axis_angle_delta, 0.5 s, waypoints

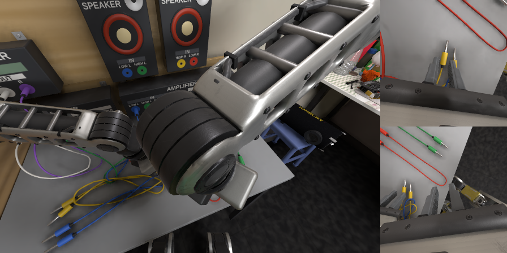R 231 -57 955, 22 -28 -93, -61 -79 10, 23. L 329 67 842, 19 -36 -91, -88 -47 0, 20. Base. Head 0 49. Camera 118 0 1242, 66 0 -75, 0 -100 0

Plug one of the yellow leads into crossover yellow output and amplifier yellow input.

right rotation: 0.17 -0.95 -0.28 0.7
left position: 0.4 -0.7 -2.8; rotation: -0.35 0.25 -0.90 1.5
base: 0.0 0.0 0.0
